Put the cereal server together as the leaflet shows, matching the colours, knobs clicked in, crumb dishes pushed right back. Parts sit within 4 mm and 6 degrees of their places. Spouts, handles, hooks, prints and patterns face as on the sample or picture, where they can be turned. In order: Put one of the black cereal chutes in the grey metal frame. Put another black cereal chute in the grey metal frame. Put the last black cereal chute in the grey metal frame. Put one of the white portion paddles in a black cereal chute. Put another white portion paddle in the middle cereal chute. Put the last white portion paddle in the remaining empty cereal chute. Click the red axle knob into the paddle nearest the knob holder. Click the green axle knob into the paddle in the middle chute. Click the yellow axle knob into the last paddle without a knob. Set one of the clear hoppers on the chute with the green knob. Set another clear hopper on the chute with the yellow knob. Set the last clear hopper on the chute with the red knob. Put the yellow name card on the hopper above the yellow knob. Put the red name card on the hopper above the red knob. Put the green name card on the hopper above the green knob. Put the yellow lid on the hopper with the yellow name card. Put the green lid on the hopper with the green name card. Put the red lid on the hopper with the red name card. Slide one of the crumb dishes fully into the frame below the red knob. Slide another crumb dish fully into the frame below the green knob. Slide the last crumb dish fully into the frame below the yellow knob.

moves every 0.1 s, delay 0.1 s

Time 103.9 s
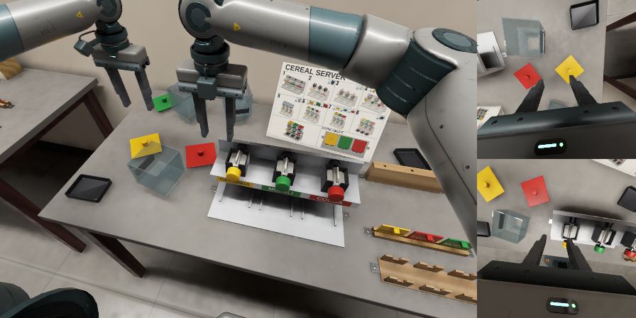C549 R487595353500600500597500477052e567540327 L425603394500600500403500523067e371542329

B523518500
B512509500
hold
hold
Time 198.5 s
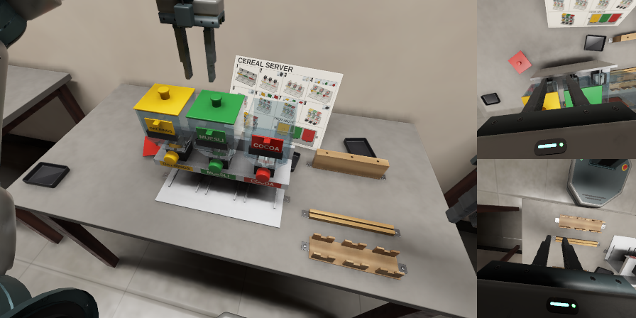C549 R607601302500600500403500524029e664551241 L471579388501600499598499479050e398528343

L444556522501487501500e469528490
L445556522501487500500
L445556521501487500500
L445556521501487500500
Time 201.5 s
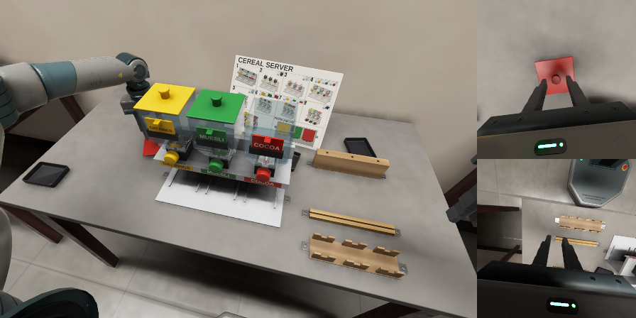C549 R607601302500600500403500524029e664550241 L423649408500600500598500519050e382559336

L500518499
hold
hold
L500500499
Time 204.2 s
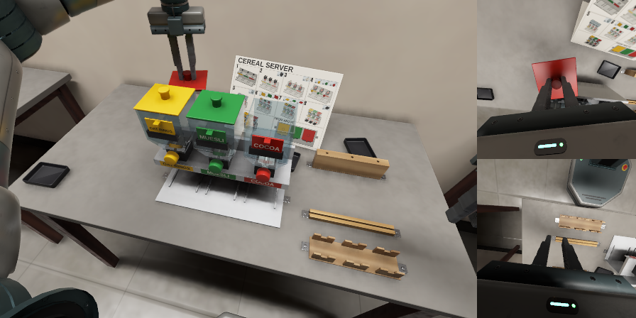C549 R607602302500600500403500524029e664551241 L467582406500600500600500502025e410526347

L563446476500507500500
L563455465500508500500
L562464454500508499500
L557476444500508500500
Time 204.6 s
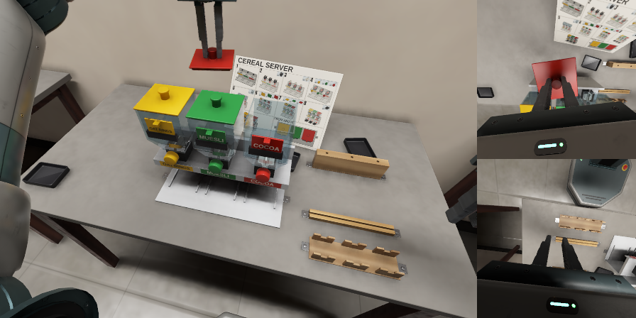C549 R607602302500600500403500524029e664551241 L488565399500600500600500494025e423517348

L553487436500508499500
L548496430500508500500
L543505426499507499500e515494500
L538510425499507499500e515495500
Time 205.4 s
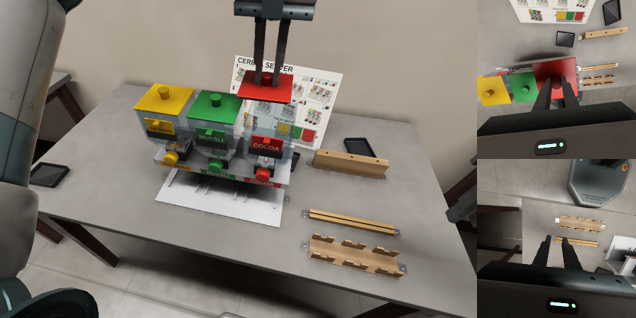C549 R607602302500600500403500524029e663551241 L516565357499600501598501478025e434512348

hold
hold
L499501498
hold
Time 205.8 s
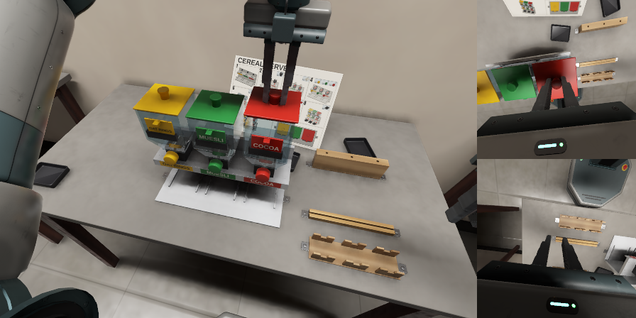C549 R607602302500600500403500524029e663551241 L518569353500600500597500477025e434513348

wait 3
L498499499
L497500499
hold
hold
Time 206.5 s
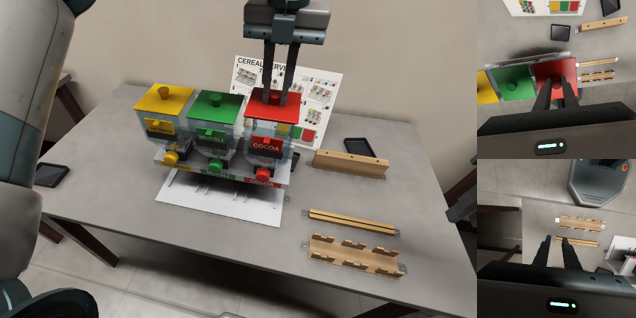C549 R607602302500600500403500524029e663551241 L518570353500600500597500477025e434513349

hold
hold
L499504499
L498509500499500500500
L498512500
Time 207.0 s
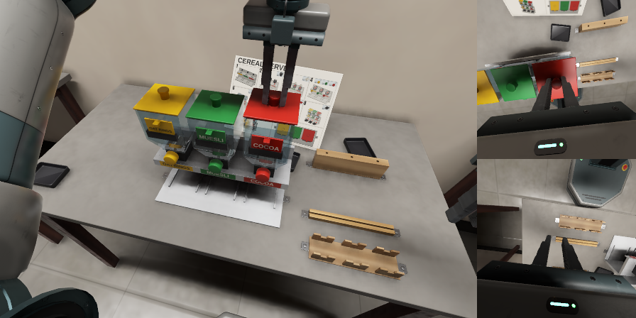C549 R607602302500600500403500524029e663551241 L518571353500600499597500477025e434514349

L498511500
L498510499
L499509499
L499506499
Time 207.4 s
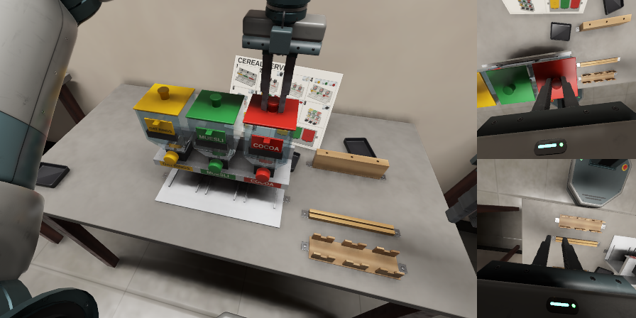C549 R607602302500600500403500524029e664551241 L518575353499600499597500477025e434516349

hold
hold
hold
hold
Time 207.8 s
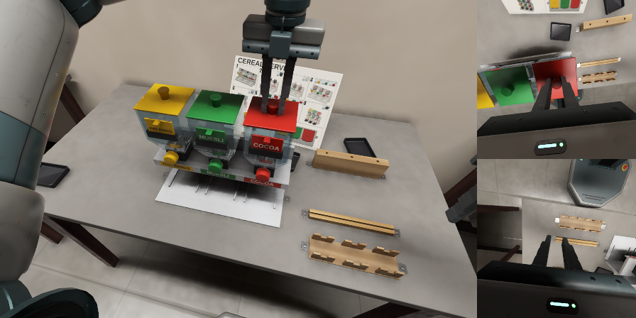C549 R607602302500600500403500524029e664551241 L518576353500600499597500477025e434517350

hold
L498500499500500500518
hold
hold
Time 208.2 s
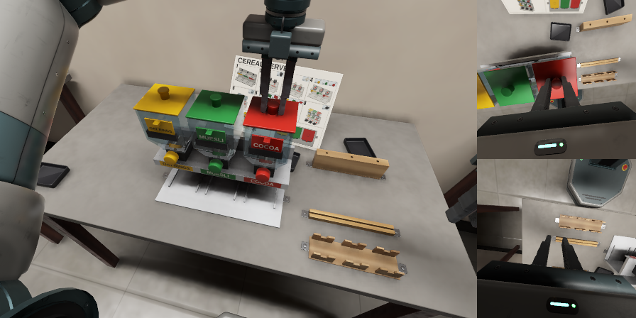C549 R607602302500600500403500524029e664551241 L518576353500600499597500477043e433517350

L499499499
R499501506501500500500 L499492499
R500506518503499500500 L499481499
R501513535505497500500 L493469498
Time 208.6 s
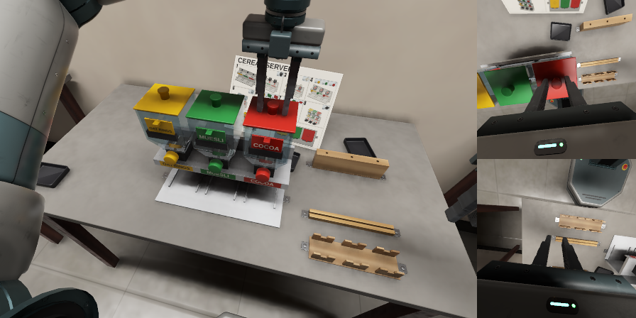C549 R607602304500600501403499524029e663551242 L518574353500600499597500477043e434516350

R502520552507496500500 L481460495
R503526566509494499500 L464457493
R503529574511494499500e489516535 L447456490e455481485
R503530578512494499540 L433461489e443485482
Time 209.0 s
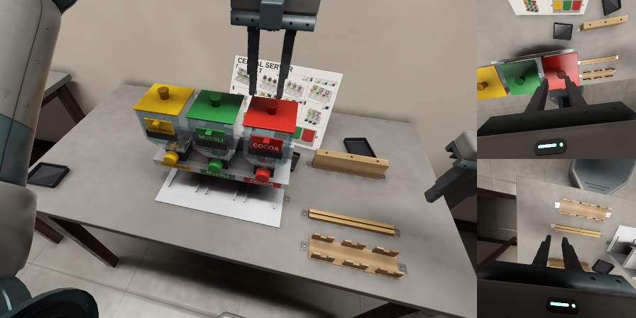C549 R608609319499600507402498519029e661554248 L511563352500600499597500477043e429512348

R504530579513494499540 L424468489e433485476
R505530580513494498540 L419479491e428489472
R505530580513493498540 L416490493e427500471
R505531580513493498531 L416502495e426513471
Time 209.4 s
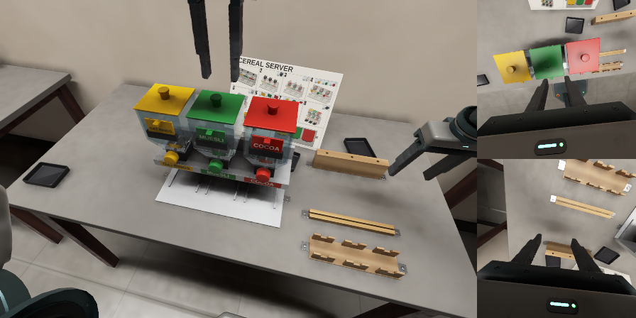C549 R609619345499598520401496512092e658559260 L488553349500600500597500477043e409507340

R505531580513494498500 L417513498e429525472
R505531581513494497500 L419523501e432532471
R505530581513494497500 L422532502
R505531577512494497500 L425538503
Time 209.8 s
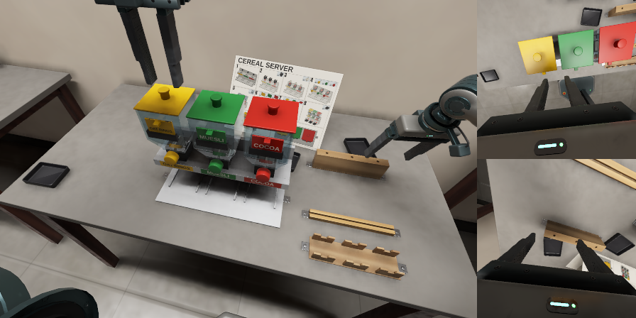C549 R611630374499594533400498503109e649567275 L459559349501600499597499477043e380516328

R505534570512495497500 L426542504
R504535555510496498500 L427543505
R503533535 L428543505e451539458
R502524518504499499500 L428543504501500500500e455537454
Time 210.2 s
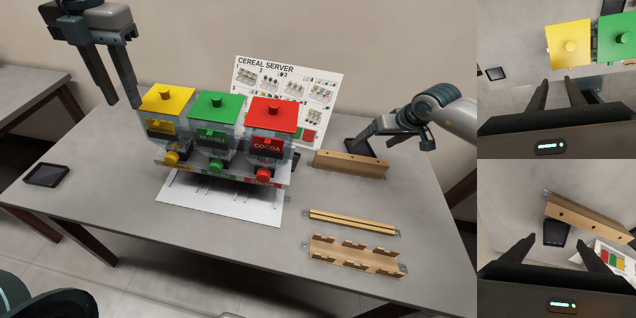C549 R613642393499591542400499498109e641574284 L435573351500600499597499477043e362530315

R501514507 L429543504e459534452
L429544504
L428544505
L430543505
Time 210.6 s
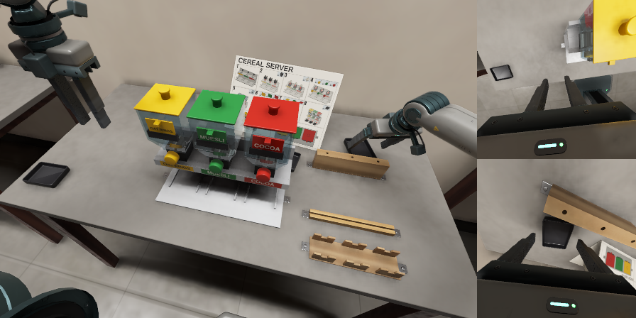C549 R613645395499590544400500498109e640576285 L413588353501600499597499477043e349541300

R500500499 L433541505
L441534504
L453525502
L469515501
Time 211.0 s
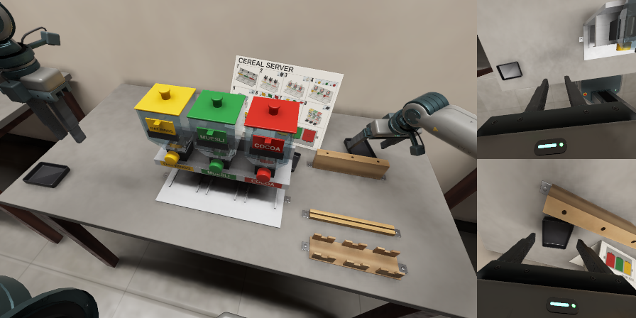C549 R613645395499590544400500498109e640576285 L395599354501600499597499477043e344547289

L483507500
hold
hold
hold
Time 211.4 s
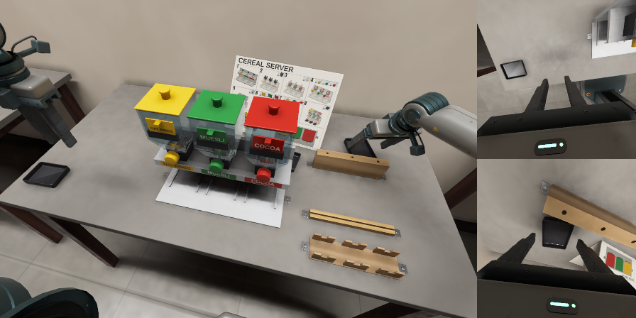C549 R613645395499590544400500498109e640576285 L388602355501600500597499477043e342549285

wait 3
R501499498 L503498499
R502499498
L503498498
L502498498
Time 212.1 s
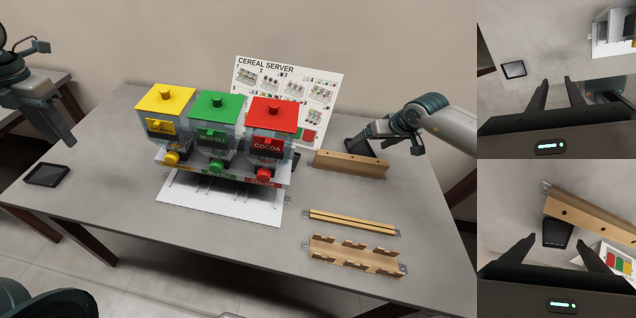C549 R613645395499590544400500498109e640576285 L389602355500600500597499477043e342549285

hold
hold
R501509498
R501518498
R501525498
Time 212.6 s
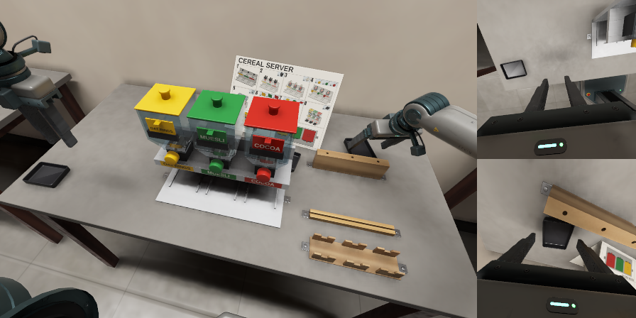C549 R613646395499590544400500498109e640577285 L389602355501600500597499477043e342549285

R501524498
R500517498
hold
hold
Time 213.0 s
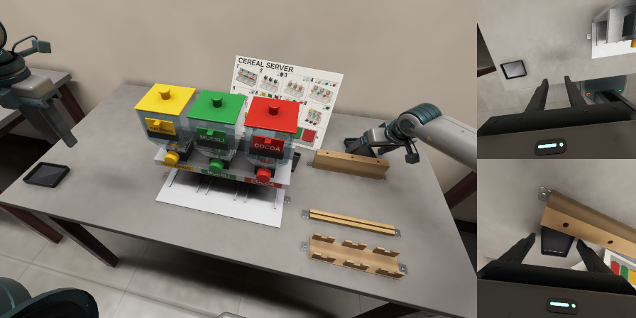C549 R614654395499590543400500498109e639580284 L389602355501600500597499477043e342549285

hold
hold
R501499499501500500460
R501499499501500500460
R501499499500500500460
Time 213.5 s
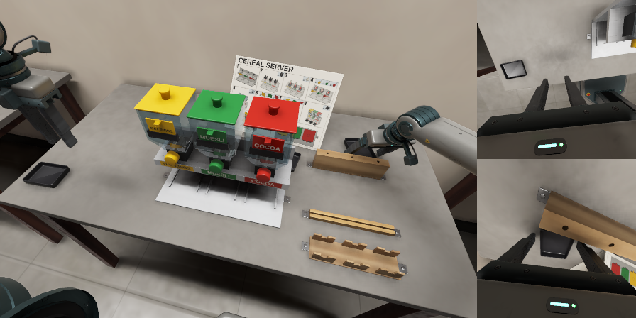C549 R614654395499590544400500498094e639581284 L389602355501600500597499477043e342549285

R500499499500500500460
R500499499500500500490
R500499499500500500490
R501492499500500500490
R501481499
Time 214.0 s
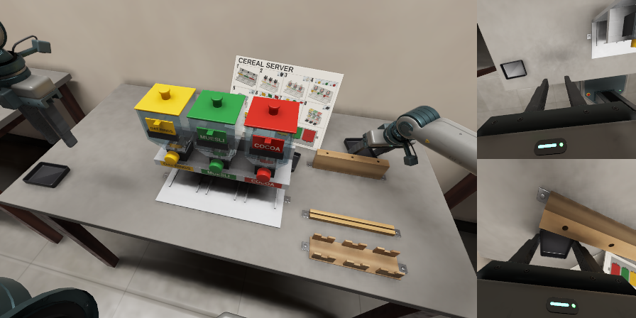C549 R614654395499590544400500498083e639581284 L389602355501600500597499477043e342549285

R500463499
R498445497
R494431492500501500500
R490424485
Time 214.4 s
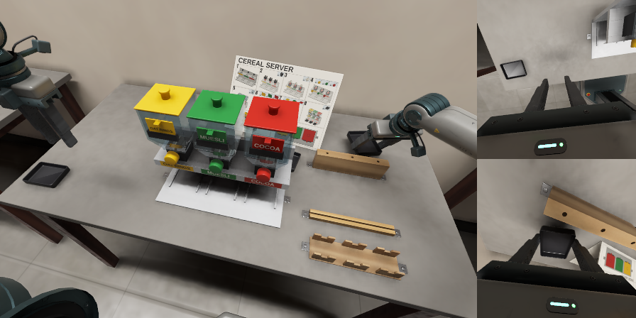C549 R613640394500590544400500498083e642574284 L389602355501600500597499477043e342549285

R482426475500502500500
R473435463500502501500
R464452451500503501500
R457473441499504501500
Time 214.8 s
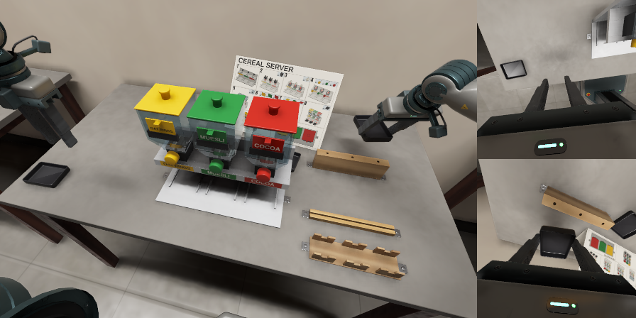C549 R607620386501590544400500500083e645566281 L389602355501600500597499477043e342549285

R453493435499504500500
R452509433499504500500
R451521434499504500500
R451529435499504501500
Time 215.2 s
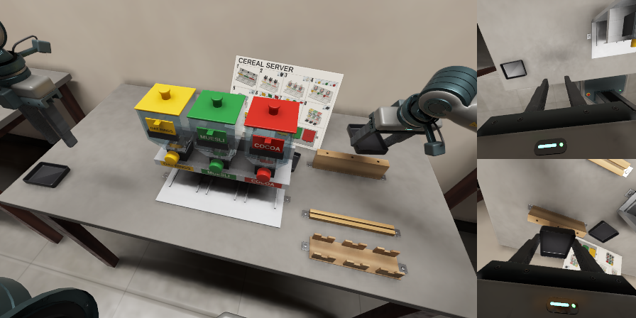C549 R592617367503590544400501505083e649564276 L389602355501600500597499477043e342549285

R450531437499505501500
R447532439499504501500
R443530443499504501500
R438527448499504501500
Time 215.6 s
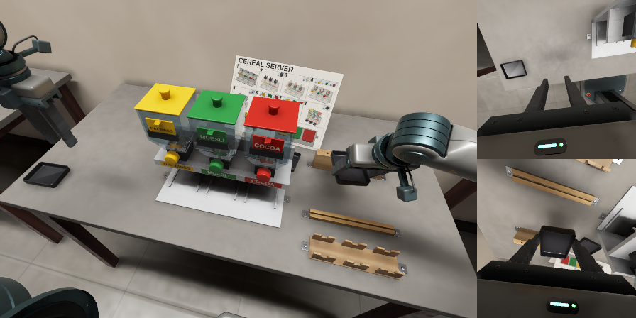C549 R576627347505590544401501510083e648571277 L389602355501600500597499477043e342549285

R434525453499505500500
R430522458499505500500
R426518464500505500500e436517559
R422515470500504501500e426493567
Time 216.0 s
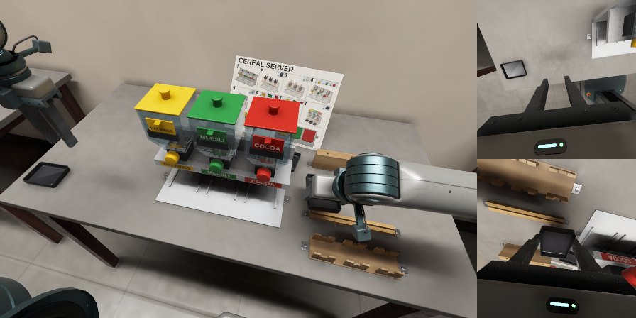C549 R551636331507590543401500516083e630584293 L389602355500600500597499477043e342549285

R420511477500504500500e416469573
R420509483500504500500e406458569
R426512494500504500500e408456557
R437519509500504500500e425472539
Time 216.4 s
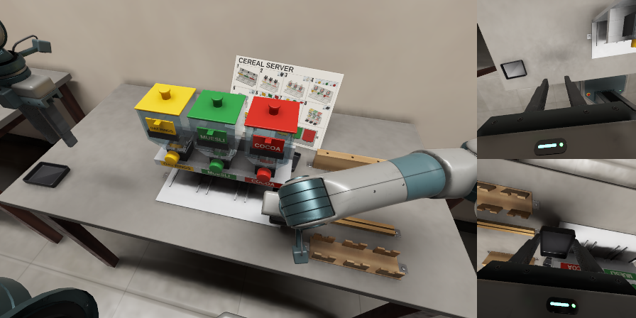C549 R526640326510590543402501521083e602573315 L389602355500600500597499477043e342549285

R456524521e450491520
R476523525e477501508 L502498499
R492516521
R499509513
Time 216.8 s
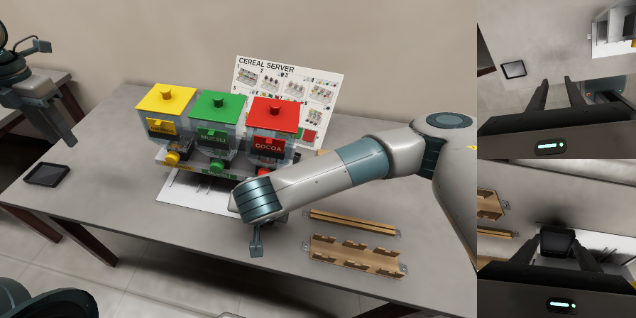C549 R515647332511590542403501523083e589571321 L390601355500600500597499477043e343548285

hold
hold
hold
hold
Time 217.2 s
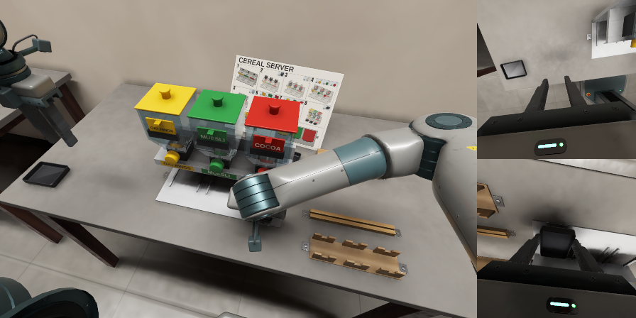C549 R515648334511590542403501523083e589571320 L389601355501600500597499477043e343548285

R501504499501501501500
R501509499
R501511500
R502510502501500501500
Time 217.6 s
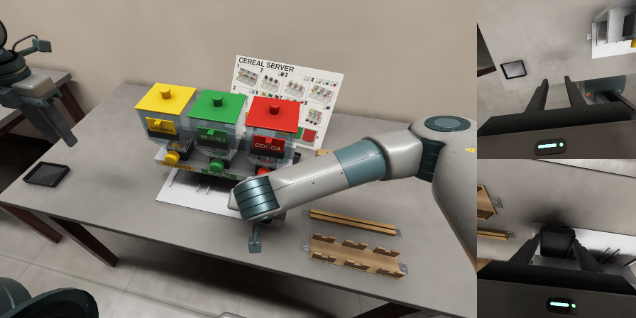C549 R515650334510590543403500524083e589573320 L389601355501600500597499477043e343548285

R502508503
R502506504
hold
R501501501
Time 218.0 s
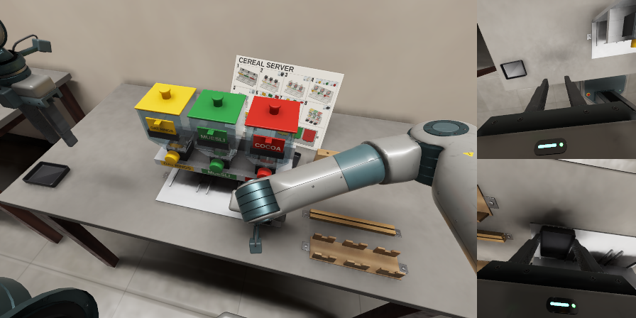C549 R515653336510590543403499524083e590574319 L389601355501600500597499477043e343548285

hold
hold
R501501500501500500517
hold
hold
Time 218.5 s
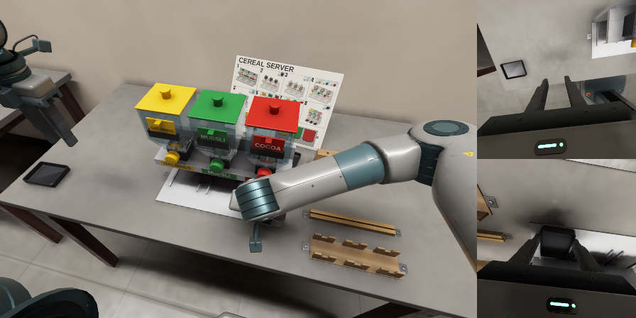C549 R515653336510590543403500524100e590574320 L389601355501600500597499477043e343548285

R500499499
R499494494
R497486486
R495471478
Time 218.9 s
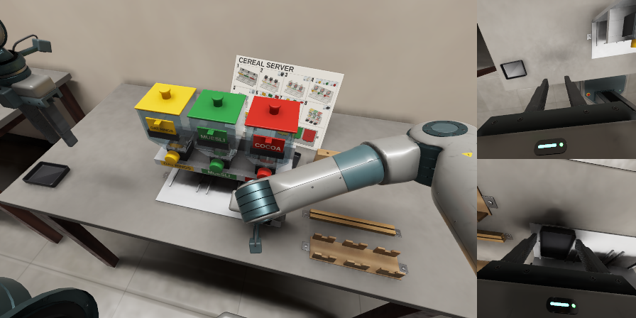C549 R515653336510589544403499524100e590574320 L389601355501600500597499477043e343548285

R494455472
R492447465e481464511
R489448454e467446515
R488471449500500499500e451444515
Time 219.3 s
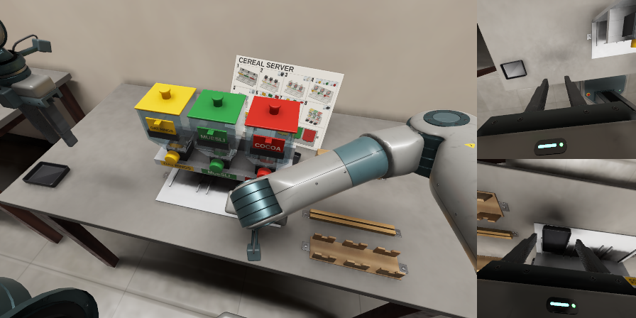C549 R513639326509589544403499524100e584564323 L389601355501600500597499477043e342548285

R489506451500500498500e446468512
R495536471500500498460e463499506
R503551502500500499460
R508549523500500500460
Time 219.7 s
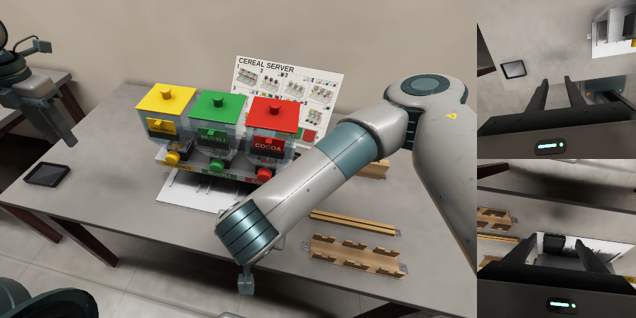C549 R509639314511589544403500523089e572557326 L390602355501600500597499477043e343549285

R510539529500500500476
R507526522
R504513512
hold
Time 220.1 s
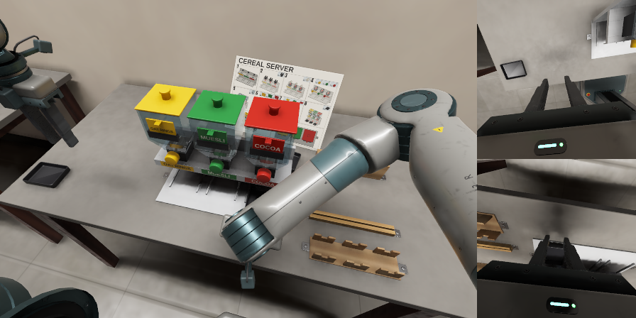C549 R511654322511589544403500524036e576563325 L389602355500600500597499477043e342549285

hold
hold
hold
hold
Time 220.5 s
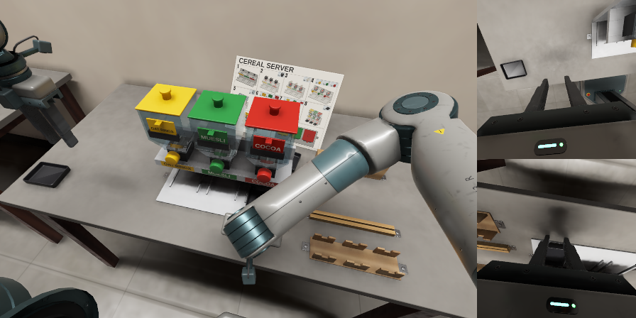C549 R512654323511589544403500523036e576563325 L390602355501600500597499477043e343549285

hold
R503499508
R505500517
R507500525500500501500
R508500527
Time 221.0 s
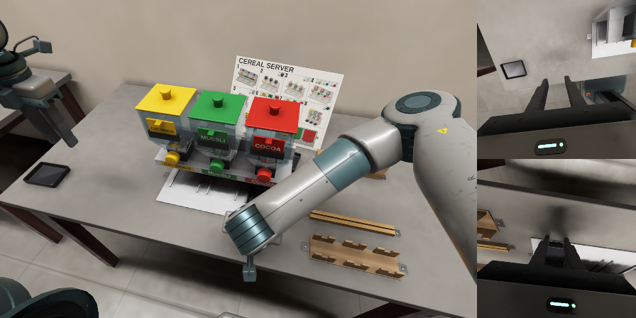C549 R513655326511589544403500523036e579562324 L390602355501600500597499477043e343549285

R506499523
R505499518
R504499513500500500500
R503499511
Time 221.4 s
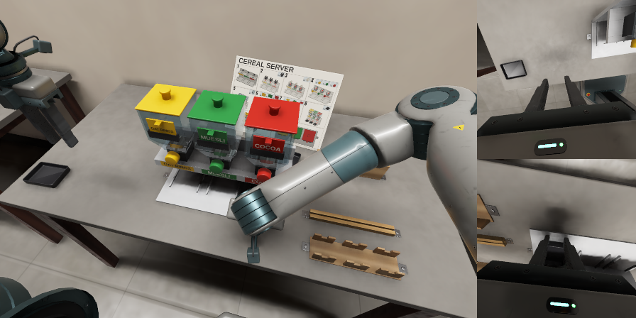C549 R514655333510589544403500523036e582560324 L389602355501600500597499477043e343549285

hold
hold
hold
hold
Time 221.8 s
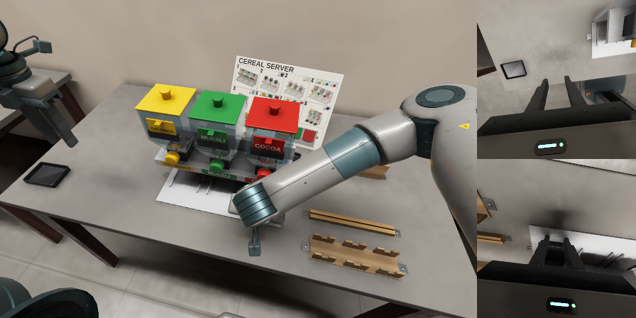C549 R515655335511589544403500523036e583560324 L389602355501600500597499477043e343549285

hold
R501498500
R499493491
R497484481
R496470474500503503500
R498454473500505506500
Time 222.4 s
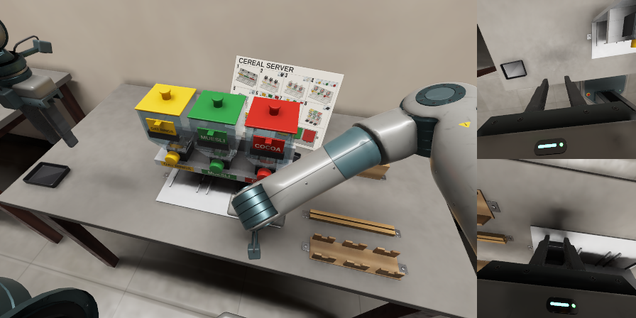C549 R514651331510589544403499524036e582558324 L389602355501600500597499477043e343549285

R501439476500509509500
R504427479500512512540
R505420481500514513540
R506417482500515514540e528451489
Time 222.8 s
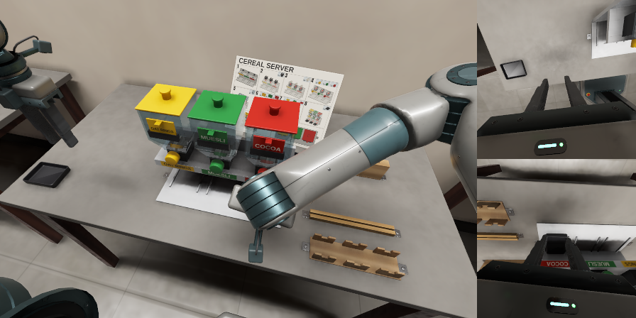C549 R514633325505590543406490533063e586550323 L389602355501600500597499477043e343549285

R506416482499515514532e526446485
R507415484499515514500
R510415488498516515500
R513416495498517516500
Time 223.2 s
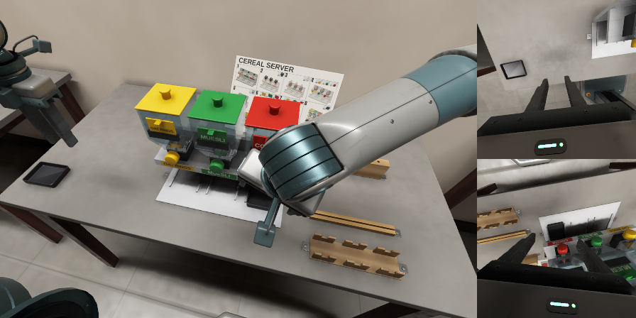C549 R516602319497591542417474550108e598529317 L389601355501600500597499477043e343548285

R519419508497519518500
R525425522496520519500
R532437538495520519500
R536449551495520519500e557505463
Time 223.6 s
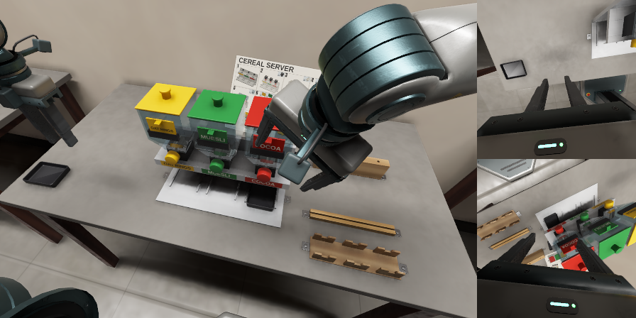C549 R523578325488591540436462567108e616521306 L389601355501600500597499477043e343548285

R539465561495519518500
R541476568495518516500
R542486572495516515500
R541491574495515514500
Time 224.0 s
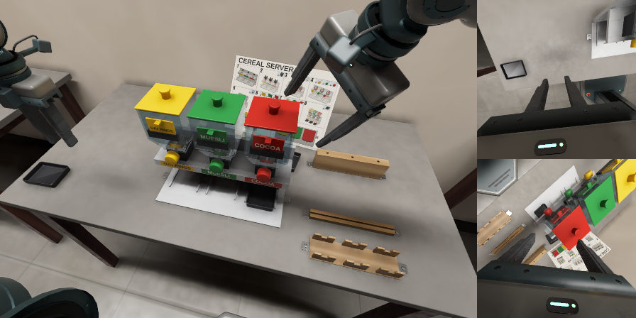C549 R535569346479590537459457581108e629527297 L389601355501600500597499477043e342549285

R541497574495516514500
R540503574495516514500e506522500
R537515572494518515500
R534528568492520517500
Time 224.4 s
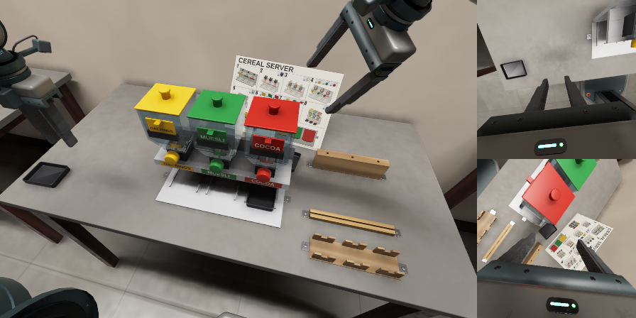C549 R548569370470589535481459589108e632534296 L389602355501600500597499477043e342549285

R525547558490521518500
R516561546490521518500
R505574529490520516500
R497581515490518515500
